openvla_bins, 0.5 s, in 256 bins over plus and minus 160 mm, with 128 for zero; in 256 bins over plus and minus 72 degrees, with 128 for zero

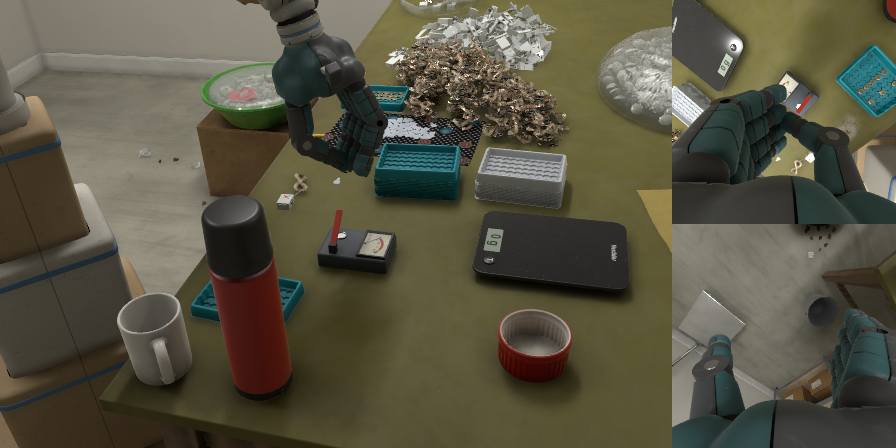R -496 172 607, 7 82 56, 88 -32 36, 156, tips 0 -96 181, 43 93 184, 14 93 184, -14 93 184, -43 93 184. L 13 -101 1034, 32 84 44, -90 42 -15, 0, tips 0 7 177, 43 -7 182, 14 -7 182, -14 -7 182, -43 -7 182. Camera 1413, -7 -82 -56

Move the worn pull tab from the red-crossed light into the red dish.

128 128 128 128 128 128 255 128 128 128 128 128 128 128 128 128 128 128 128 128 128 128 187 133 43 122 150 123 0 128 128 128 128 128 128 128 128 128 128 128 128 128 128 128
